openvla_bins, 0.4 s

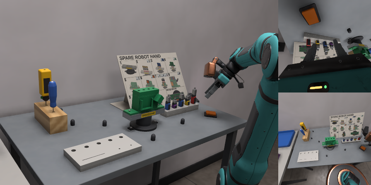R 335 7 1305, -60 73 33, -23 24 -94, 56. Camera 474, 7 -96 -29

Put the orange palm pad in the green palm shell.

154 164 147 131 124 130 129
